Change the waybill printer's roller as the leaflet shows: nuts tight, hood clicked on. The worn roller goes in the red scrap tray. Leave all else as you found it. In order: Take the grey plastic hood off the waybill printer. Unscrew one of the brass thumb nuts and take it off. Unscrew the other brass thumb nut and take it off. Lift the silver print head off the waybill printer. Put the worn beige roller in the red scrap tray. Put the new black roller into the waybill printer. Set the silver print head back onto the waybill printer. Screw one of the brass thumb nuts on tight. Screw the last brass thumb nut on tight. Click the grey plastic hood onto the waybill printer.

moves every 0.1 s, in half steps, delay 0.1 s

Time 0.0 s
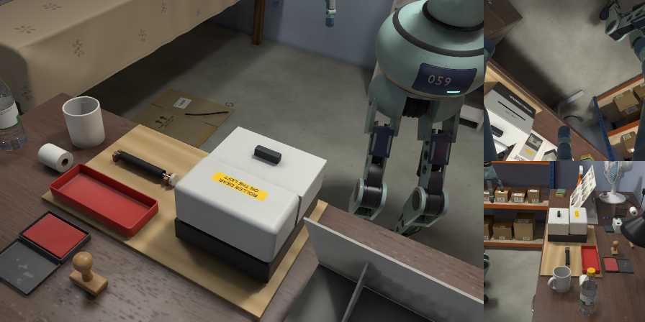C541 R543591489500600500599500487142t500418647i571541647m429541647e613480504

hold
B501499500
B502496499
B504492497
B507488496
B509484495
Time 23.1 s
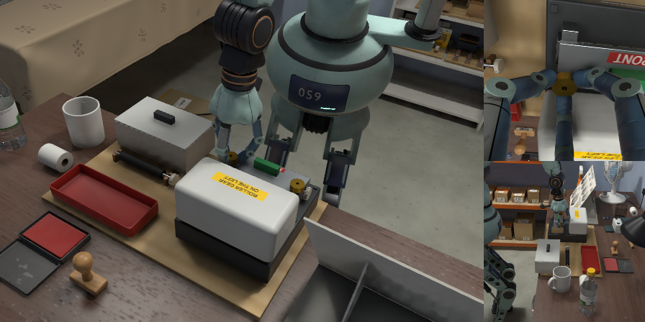C541 R501633408496600492568497427021t500482646i516509646m483510647e529495446

R502500500505384509500
R502500500505384509500i486489492m518493490
R502502500505386509500
R500502500503402508500
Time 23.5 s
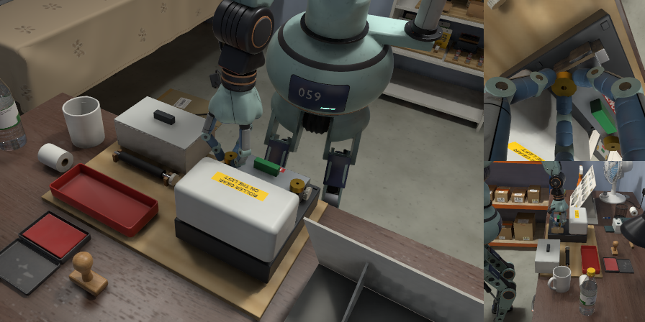C541 R501633407496600492598505517021t500482647i516509646m484509646e529495446

R500500500503424506500
R500500500502456504500
R500500500500486502500
hold
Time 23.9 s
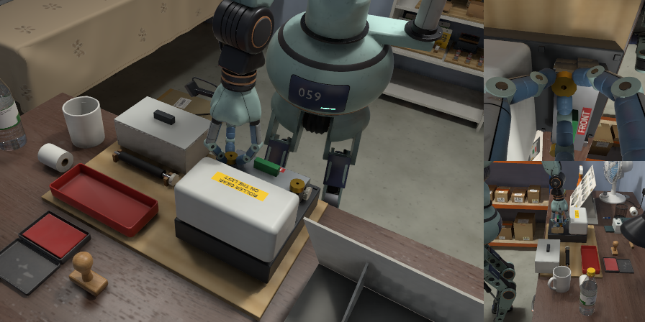C541 R501633407496600493580508559021t500481647i516509646m484509646e529495446

hold
Rt500511495i489493494m512494493
Rt500504498i496498498m504498498
Rt500499500i501500500m499501500
Rt500497500i503501500m498502500
Rt500497500i503501500m498502500
Rm498501500
Rt500498500i501501500m499500500
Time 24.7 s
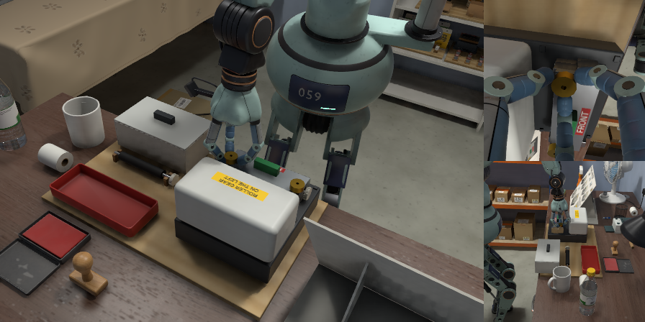C541 R501633407496600492580508559028t500478647i520510646m481511646e529495446

hold
R500500500500504500500m499500500
R500498500498530498500
R500494500497560494500
R500492500497588492500i500501500
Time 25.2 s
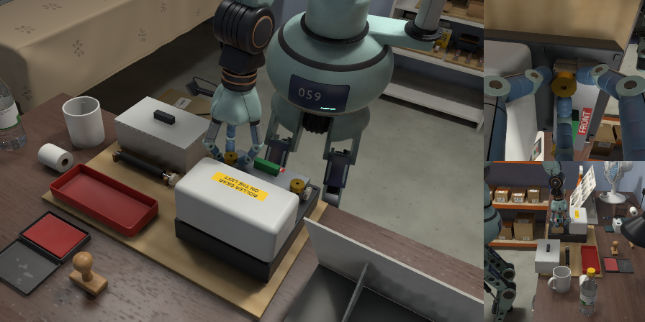C541 R501633407496600492588508546030t500476647i520511646m480511646e529494446

R500492500495608491500
R502496500495614491500
R500498500495618491500
R500500500495618491500
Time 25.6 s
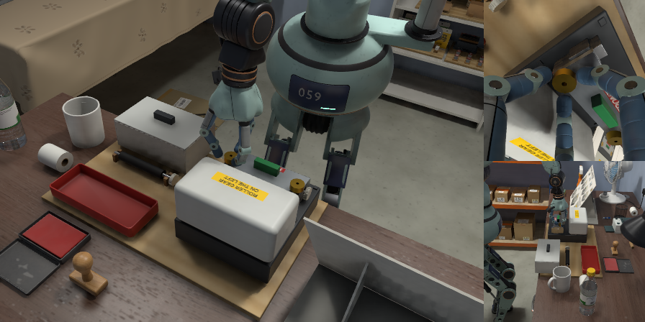C541 R501632407496600492595502469030t500476647i520512646m480511646e529493447

R500500500495618491500
R500500500495618489500
R500500498495618489500
R500500498495620491500m499500501
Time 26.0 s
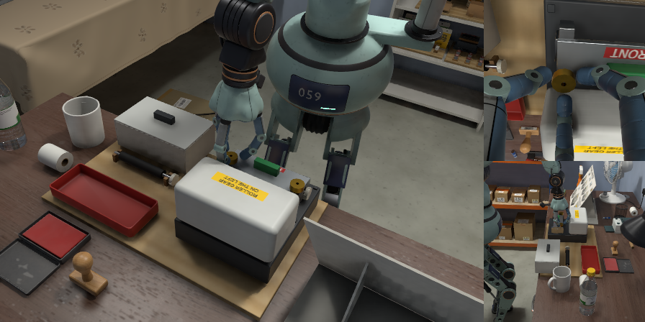C541 R502632408496600492547495412030t500476647i520512646m481511646e529493447

R500502500495618491500
R500500500495616491500
R500500500495618491500
R500500500493618491500
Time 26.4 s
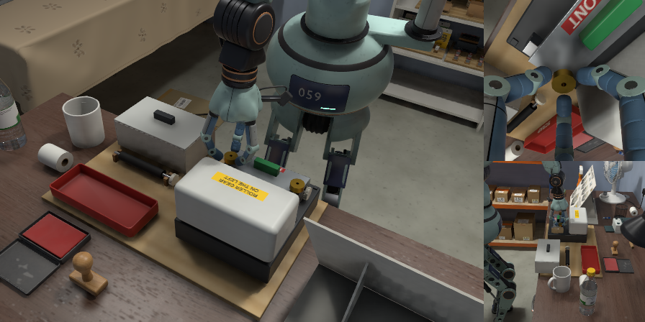C541 R501632407496600493460491409030t500476647i520512646m480511647e529494447

R500500500493618491500
R500500500495618491500
R500500500495618489500
R500500500495618489500
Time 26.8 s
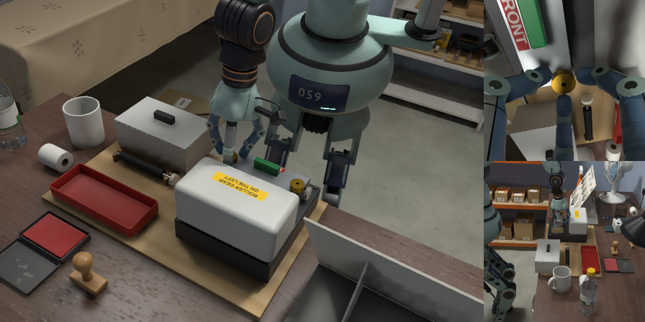C541 R501632407495600492404494474030t500476647i520511646m480511647e529494447

R500500498495618491500i501501501
R500504498495618491500
R500508500495612491500
R500508502495598493500
